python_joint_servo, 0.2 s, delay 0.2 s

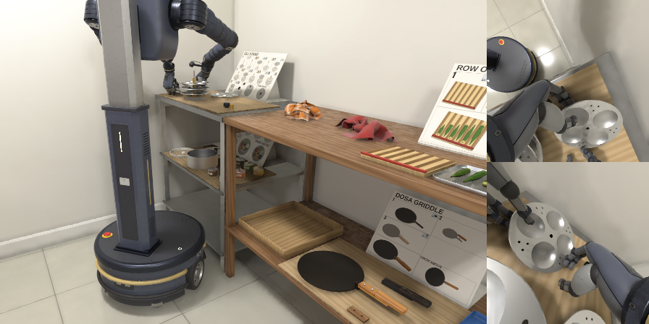R joints 74 12 -100 54 87 -33 -3, 665 5 879, 0 1 -100, 69 73 1, 28, tips 15 25 124, 24 67 125, 6 69 125, -10 40 66, -21 39 60. L joints 69 32 -95 95 52 -72 -138, 584 125 894, 76 -25 -60, 48 -42 77, 23, tips 15 -27 124, 24 -65 125, 6 -65 125, -10 -40 66, -22 -39 60. Torso joints 772. Base. Camera -1332 -841 1168, 91 26 -33, 28 -96 2
right.servo_j([1.295, 0.205, -1.750, 0.946, 1.521, -0.573, -0.061])
right.gripper.move(0.028)
right.move_thumb(0.015, 0.025, 0.124)
right.move_index(0.024, 0.067, 0.125)
right.move_middle(0.006, 0.069, 0.125)
right.move_ring(-0.010, 0.040, 0.066)
right.move_little(-0.021, 0.039, 0.060)
left.servo_j([1.210, 0.561, -1.650, 1.658, 0.904, -1.263, -2.400])
left.gripper.move(0.023)
left.move_thumb(0.015, -0.027, 0.124)
left.move_index(0.024, -0.065, 0.125)
left.move_middle(0.006, -0.065, 0.125)
left.move_ring(-0.010, -0.040, 0.066)
left.move_little(-0.022, -0.039, 0.060)
torso.move(0.772)
base.move(0.000, 0.000, 0.000)

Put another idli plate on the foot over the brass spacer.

right.servo_j([1.291, 0.200, -1.746, 0.936, 1.525, -0.575, -0.069])
right.gripper.move(0.032)
right.move_index(0.025, 0.076, 0.127)
left.servo_j([1.210, 0.561, -1.650, 1.648, 0.908, -1.258, -2.409])
left.move_little(-0.021, -0.039, 0.060)
